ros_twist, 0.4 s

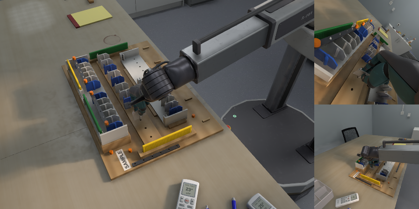R 772 -44 78, 0 0 -100, 1 -100 0, 4, tips 15 38 122, 23 55 121, 6 58 123, -8 30 74, -18 31 66. Base. Camera 1000 550 774, -31 -62 -73, -89 46 -1

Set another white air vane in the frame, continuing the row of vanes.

twist: {linear: {x: -0.132, y: -0.056, z: 0.106}, angular: {x: -0.02, y: 0.00, z: -0.02}}
gripper: {position: 0.000}
thumb: {thumb_x: 0.002, thumb_y: 0.005, thumb_z: -0.002}
index: {index_x: 0.001, index_y: -0.003, index_z: -0.002}
middle: {middle_x: 0.000, middle_y: 0.000, middle_z: 0.000}
ring: {ring_x: 0.001, ring_y: -0.003, ring_z: -0.012}
little: {little_x: 0.002, little_y: 0.001, little_z: -0.012}
cmd_vel: {linear: {x: 0.000, y: 0.000}, angular: {z: 0.000}}
